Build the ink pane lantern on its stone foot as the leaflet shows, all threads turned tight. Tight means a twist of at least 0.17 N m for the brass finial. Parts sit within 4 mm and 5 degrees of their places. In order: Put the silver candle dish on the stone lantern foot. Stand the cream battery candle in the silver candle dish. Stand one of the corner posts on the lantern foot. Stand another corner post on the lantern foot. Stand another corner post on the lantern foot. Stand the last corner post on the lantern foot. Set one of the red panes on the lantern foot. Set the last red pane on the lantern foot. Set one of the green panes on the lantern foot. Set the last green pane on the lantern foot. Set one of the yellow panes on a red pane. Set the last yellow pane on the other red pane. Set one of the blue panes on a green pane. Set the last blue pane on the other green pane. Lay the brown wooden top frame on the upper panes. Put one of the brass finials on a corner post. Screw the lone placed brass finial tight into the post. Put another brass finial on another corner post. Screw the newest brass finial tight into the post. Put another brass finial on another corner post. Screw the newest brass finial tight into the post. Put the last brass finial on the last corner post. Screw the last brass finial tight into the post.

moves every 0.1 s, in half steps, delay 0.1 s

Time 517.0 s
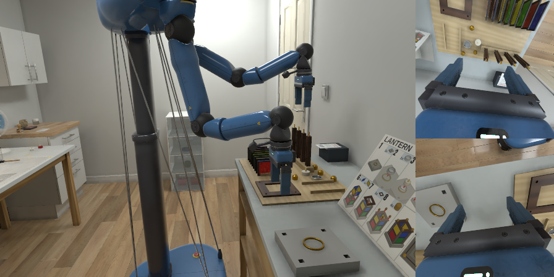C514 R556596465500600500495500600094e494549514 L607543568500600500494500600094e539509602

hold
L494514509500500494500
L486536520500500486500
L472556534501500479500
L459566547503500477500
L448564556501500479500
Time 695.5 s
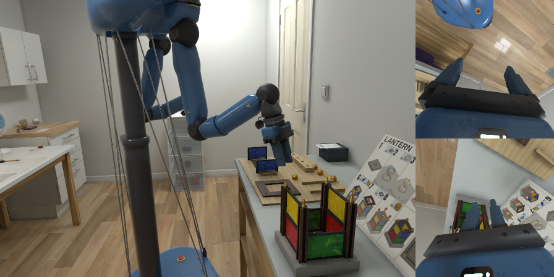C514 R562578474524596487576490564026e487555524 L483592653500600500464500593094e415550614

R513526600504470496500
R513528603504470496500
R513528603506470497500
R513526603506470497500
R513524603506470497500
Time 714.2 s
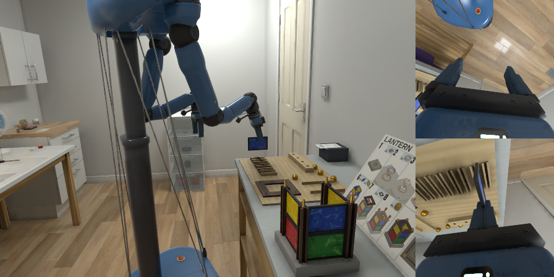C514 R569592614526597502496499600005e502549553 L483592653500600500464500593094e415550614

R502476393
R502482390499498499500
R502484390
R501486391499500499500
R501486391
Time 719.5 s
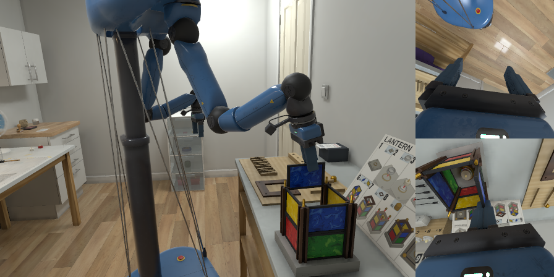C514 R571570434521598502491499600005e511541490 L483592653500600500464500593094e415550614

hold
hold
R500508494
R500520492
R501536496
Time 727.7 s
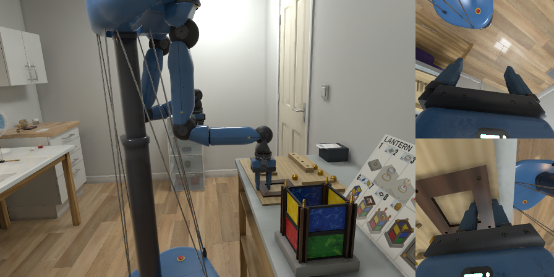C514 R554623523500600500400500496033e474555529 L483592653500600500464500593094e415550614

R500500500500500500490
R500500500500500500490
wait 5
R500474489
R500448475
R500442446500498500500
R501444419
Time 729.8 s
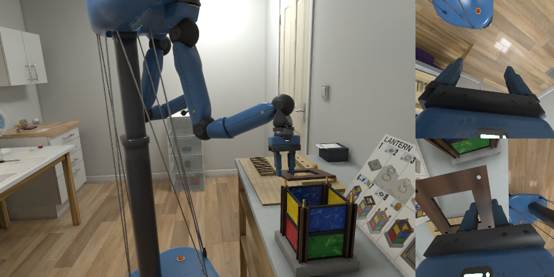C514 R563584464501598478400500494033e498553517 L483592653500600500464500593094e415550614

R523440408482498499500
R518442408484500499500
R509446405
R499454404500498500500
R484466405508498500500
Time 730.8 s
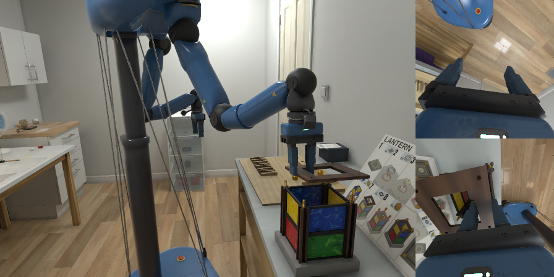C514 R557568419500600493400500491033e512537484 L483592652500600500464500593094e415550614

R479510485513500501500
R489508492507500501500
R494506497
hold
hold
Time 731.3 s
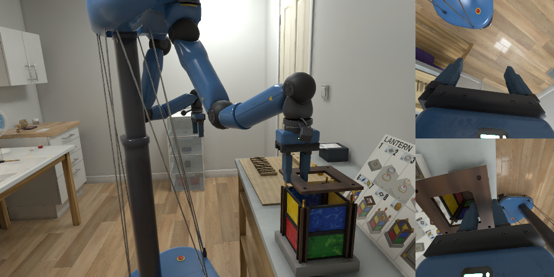C514 R553570417499600500400499492033e512535481 L483592653500600500464500593094e415550614

hold
R500498500501500499500
hold
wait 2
R500502500
R500506500
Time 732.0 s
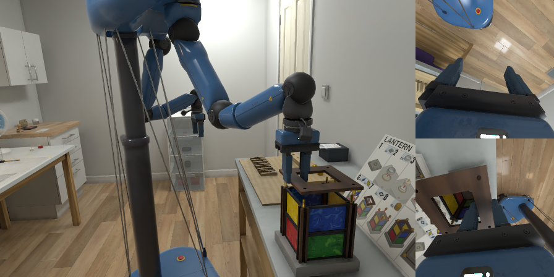C514 R554570417500600501400500492033e512535480 L483592652500600500464500593094e415550614

R499508501
R499508501
R500510500
R501510501
R500510503499500501500
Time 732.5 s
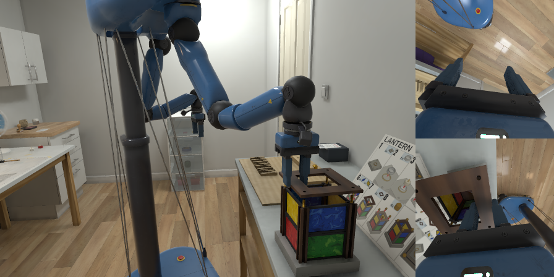C514 R553573417500600501400500492033e511536481 L483592653500600500464500593094e415550614

R499508501
R500508500
R500508500
R500510500
R500512500
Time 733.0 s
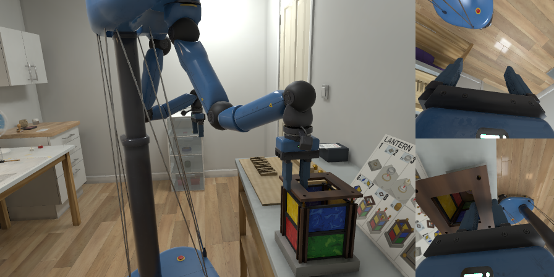C514 R554575417499600500400499492033e511536482 L483592653500600500464500593094e415550614

R500500500
hold
R501500499
hold
hold
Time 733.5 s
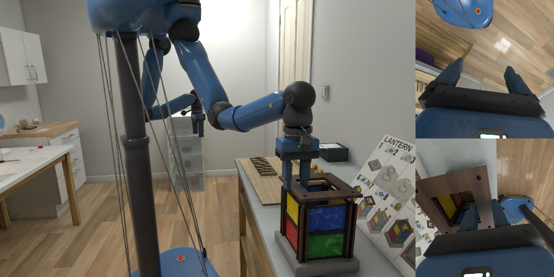C514 R554575417499600500400499492033e511536482 L483592652500600500464500593094e415550614

hold
R500488500501500499500
R499480499
R499478499
R500480500
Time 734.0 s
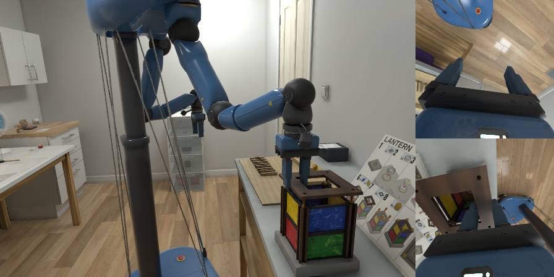C514 R553572417499600500400499492033e511536481 L483592653500600500464500593094e415550614

R500486500
hold
hold
R500498500
hold
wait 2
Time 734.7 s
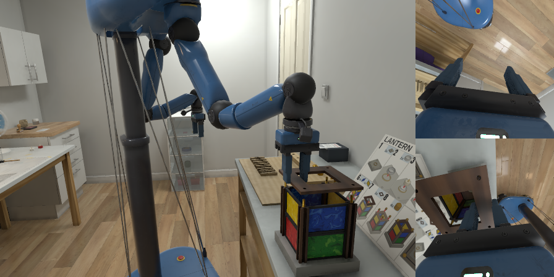C514 R553570417499600501400499492033e512535481 L483592652500600500464500593094e415550614

R500502500
R500506500
R500508500501502499500
R500510500
R500510500
R499510501
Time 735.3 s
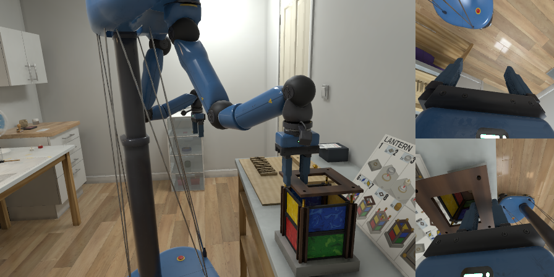C514 R553572417500600501400500493033e511535481 L483592653500600500464500593094e415550614

R499510501
R500510500
R500510500
R500510500
R500512500
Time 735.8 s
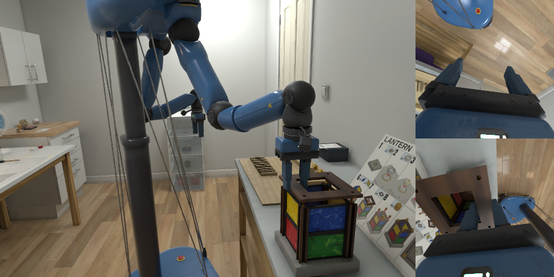C514 R553575417500600501400500492033e511536481 L483592653500600500464500593094e415550614

R500498500
hold
hold
hold
hold
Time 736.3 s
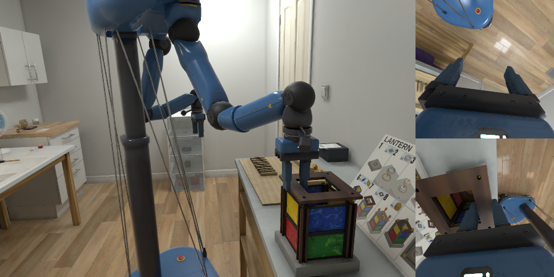C514 R554575417500600501400500492033e511536481 L483592652500600500464500593094e415550614

hold
R497488500
R499478499500498500500
R499476499
R500478500
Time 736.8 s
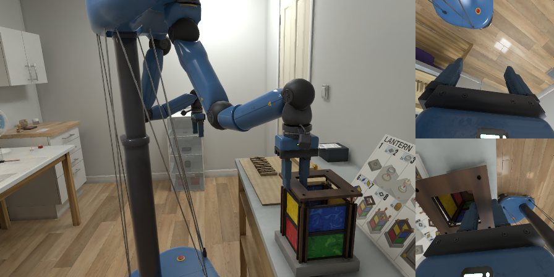C514 R553572417500600501400500492033e511535481 L483592653500600500464500593094e415550614

R500486500
hold
hold
R500498500499500499500
hold
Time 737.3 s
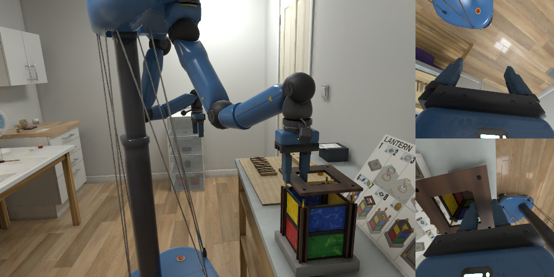C514 R553570417500600501400500492033e511535480 L483592653500600500464500593094e415550614

hold
hold
R500502500
R500506500499500501500
R500508500497500500500
R500510500
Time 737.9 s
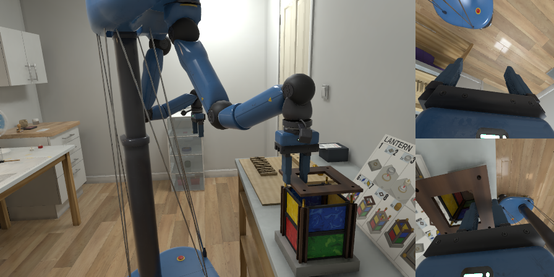C514 R553571417500600499400500492033e511536481 L483592652500600500464500593094e415550614

R500510500497500500500
R500508500497500500500
R500508500
R500508500499500499500
R500510500
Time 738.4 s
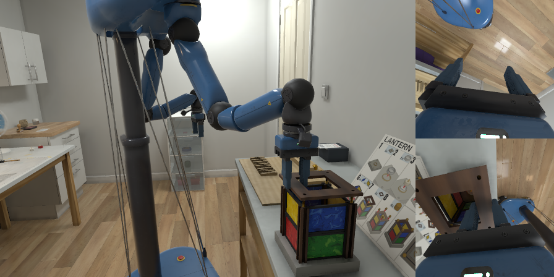C514 R553574417500600498400500492033e511537482 L483592653500600500464500593094e415550614

R500510500
R499508501
R499508501
R500510500
R500510500
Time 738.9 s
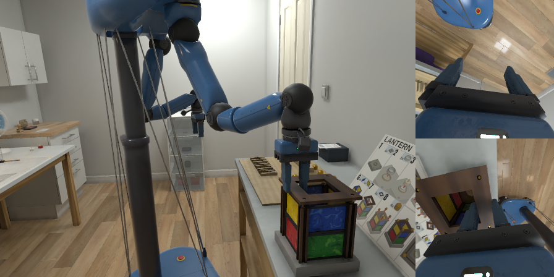C514 R553577417500600498400500492033e510537483 L483592653500600500464500593094e415550614

R500508500
R500508500
R500510500
R500510500
R499506501
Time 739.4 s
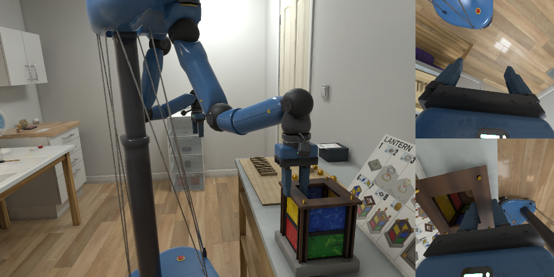C514 R553580417500600497400500492033e510538483 L483592653500600500464500593094e415550614

R499502501
hold
hold
R500502500501500501517
hold
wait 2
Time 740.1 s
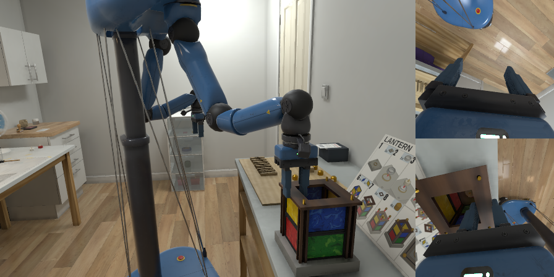C514 R553580417500600497400500491040e510538484 L483592653500600500464500593094e415550614

R500500500500500500500
hold
hold
hold
R500472500
R501448501
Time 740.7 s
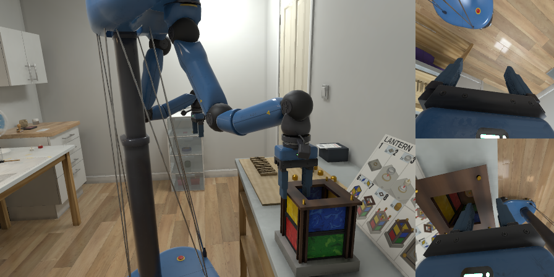C514 R553580417500600497400500491050e510538483 L483592653500600500464500593094e415550614

R504450504
R509466511497502500496
R527480530490506499500
R546494551484508499500
R557504568480510500500
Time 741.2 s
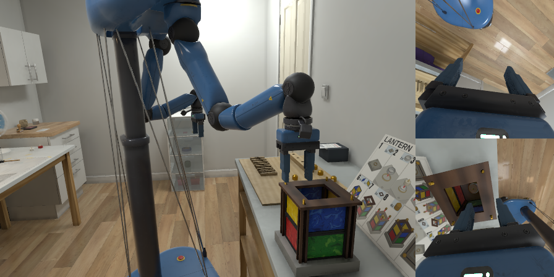C514 R558570422501600492400500494047e512539488 L483592652500600500464500593094e415550614

R563510576479512502500
R564512580480514500500
R559514583483514500500
R551518585486512500500
R546522587489514500500
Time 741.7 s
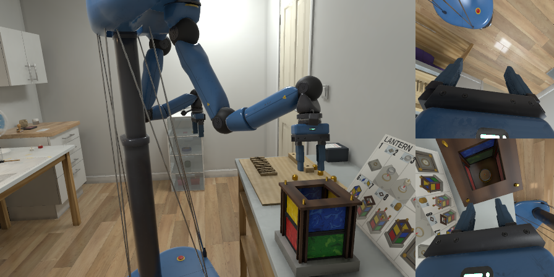C514 R574573443498596474400499507046e515545504 L483592653500600500464500593094e415550614

R542526592494514500500
R536530595497514500500
R530532595500514500500
R525534597506514500500
R516538600510514499500
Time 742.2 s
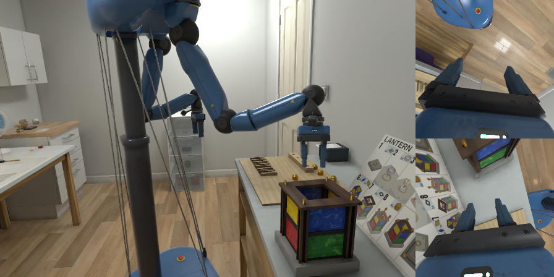C514 R585581469494595470402500520046e516547515 L483592653500600500464500593094e415550614

R508542600513514496500
R503542599516514496500
R501544602517512494500
R501544602517514494500
R502544600517516494500
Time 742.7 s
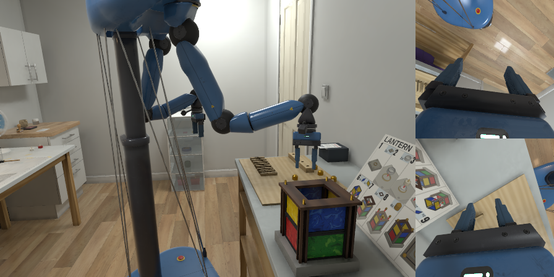C514 R586593498494598483406500533046e512549523 L483592653500600500464500593094e415550614

R505542600517516494500
R506540602516516493500
R511536600513518493500
R516534600511520494500
R520530596507520496500
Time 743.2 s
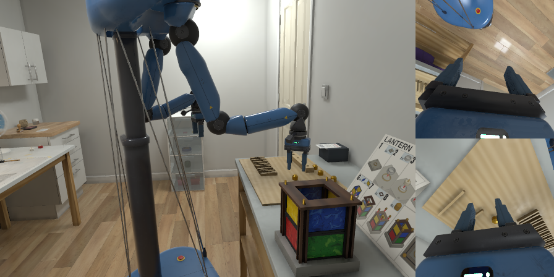C514 R588604526498600497412500548046e510550529 L483592653500600500464500593094e415550614

R523526588503522497500
R522526569501518499500
R517530551501514499500
R512526528
R503520511
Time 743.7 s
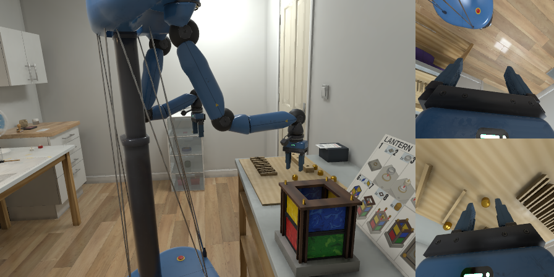C514 R593613546499600499422500562046e515548534 L483592653500600500464500593094e415550614

R500510503503502500500
hold
R501498499500500500500
hold
hold
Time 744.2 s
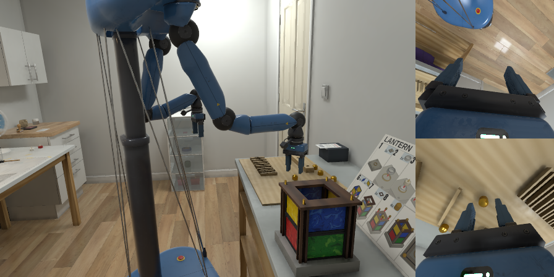C514 R594615546500600500422500563046e515548534 L483592652500600500464500593094e415550614

hold
R503516500
R507534499
R506540497
R501534499
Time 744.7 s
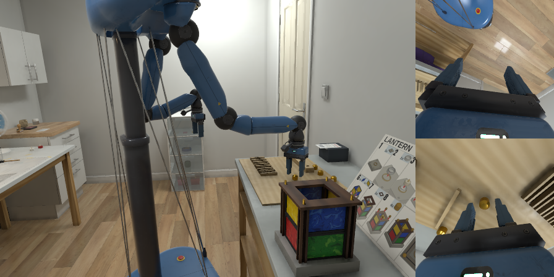C514 R595621546499600500422499563046e518547534 L483592653500600500464500593094e415550614

R500520500500500497500
hold
hold
R500498500500500500460
R500500500500500500460
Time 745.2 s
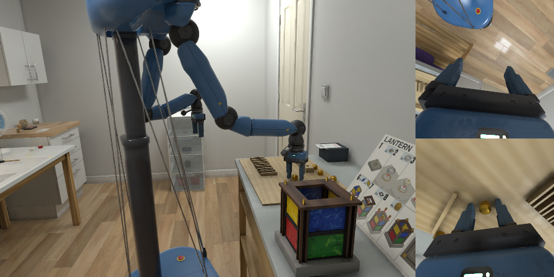C514 R595623546500600500422500563046e517547534 L483592653500600500464500593094e415550614

R500500500500500500460
hold
hold
R500498500500500500469
hold
hold
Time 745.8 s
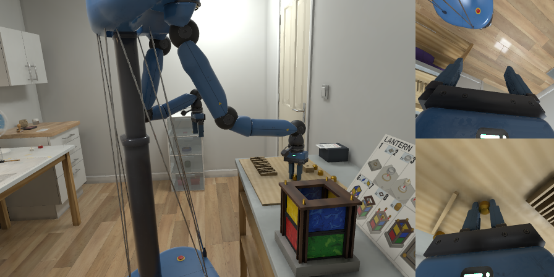C514 R595623546500600500422500563024e517547534 L483592653500600500464500593094e415550614

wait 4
R500472492
R500444477499500501500
R498436448497500503500
R497442421496500504500
R497450404496500504500
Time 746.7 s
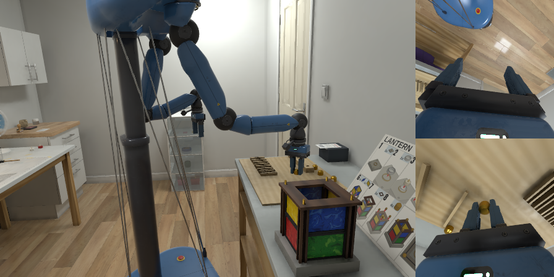C514 R595612538499600499422500563024e516548531 L483592653500600500464500593094e415550614

R498456397496500504500
R496460395496500504500
R496460395493498504500
R494458398493498504500
R492456400494498503500
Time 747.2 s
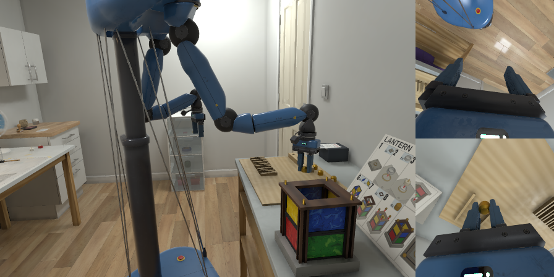C514 R594600509495600494422500562024e518547522 L483592652500600500464500593094e415550614

R489456400494496503500
R487458397494494503500
R482458398496494504500
R480454401496492504500
R474454404494490503500
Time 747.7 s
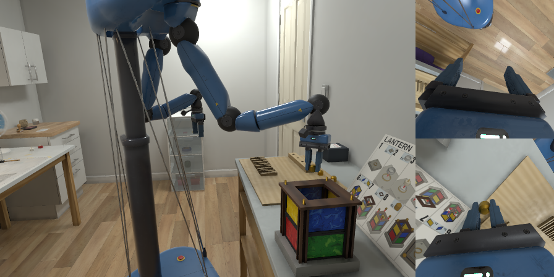C514 R590588481493599490419500558024e521544513 L483592653500600500464500593094e415550614

R467456405494488503500
R461462406497490503500
R458466406500494500500
R457472404501498499500
R454478404503502497500
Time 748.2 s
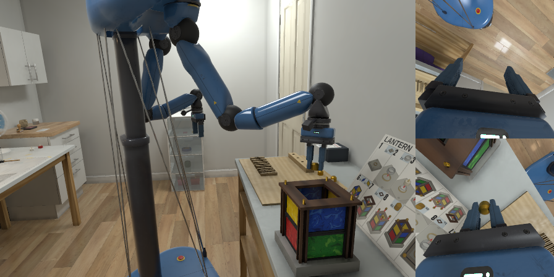C514 R580577454493599488414500551024e520542501 L483592653500600500464500593094e415550614

R454484404506504497500
R456486403506506497500
R456486403506508494500
R454488404506510494500
R456492408507510496500
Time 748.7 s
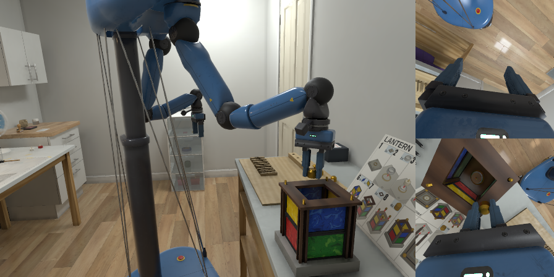C514 R568573427496600494417500556024e517535486 L483592653500600500464500593094e415550614

R460494415507510496500
R466496427504510496500
R473498445504508496500
R483502463
R490504479500502497500
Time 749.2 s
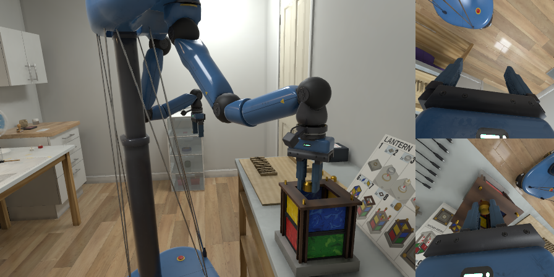C514 R558573407500600500422500563024e515527473 L483592652500600500464500593094e415550614

hold
R499498499
hold
hold
hold
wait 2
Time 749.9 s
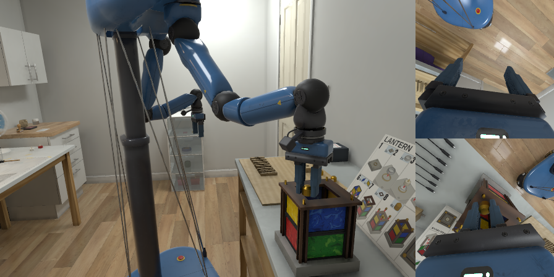C514 R557573405501600500423500563024e515527472 L483592652500600500464500593094e415550614

R499500499
R496500496
R493502493
R491502492
R491502492501502501500
R493500493
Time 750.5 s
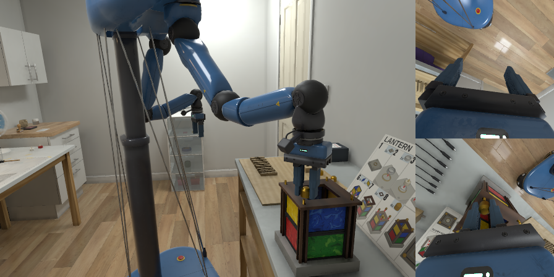C514 R555574403500600501423500564024e514526471 L483592652500600500464500593094e415550614

R493502493499500501500
R494504494
R496506496
R499508499
R499510501
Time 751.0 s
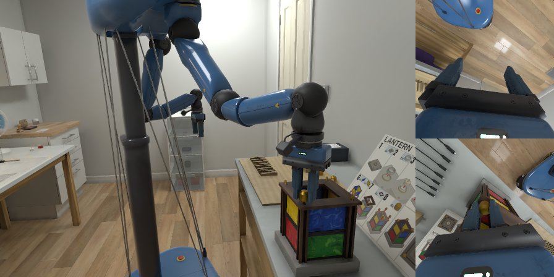C514 R554576402499600500423500564024e514526470 L483592653500600500464500593094e415550614

R499510501
R500508500
hold
hold
hold
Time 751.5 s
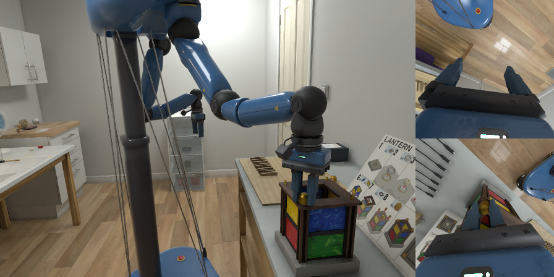C514 R554577402500600500423500564024e514526471 L483592653500600500464500593094e415550614

R500502500500544500500
R500502500500590500500
R500502500500604500500
R500502500500604500500
R499502501500604500500
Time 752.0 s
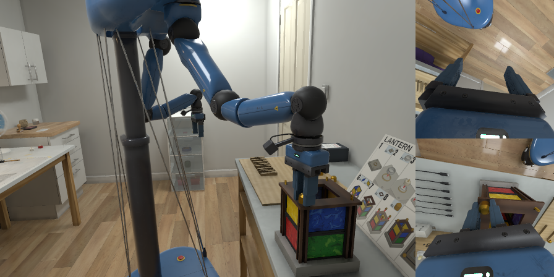C514 R554577402500600500485500599024e514526471 L483592653500600500464500593094e415550614

R499502501500606500500
R500502500500606500500
R500502500501604501500
R500502500501604501500
R501502501500604500500
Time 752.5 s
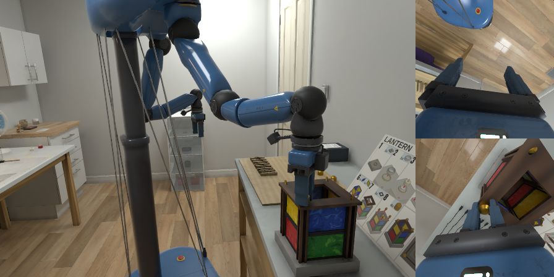C514 R554577402500600500576500565024e514526471 L483592653500600500464500593094e415550614

R501502501500604500500
R500502500500604500500
R500502500500604500500
R500502500500606500500
R501502501500606500500
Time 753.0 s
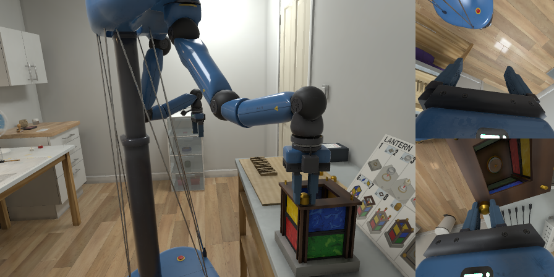C514 R554577402500600500596500472024e514526471 L483592653500600500464500593094e415550614

R501502501500604500500
R500502500500604500500
R500502500500604500500
R500502500500604500500
R500502500500606500500
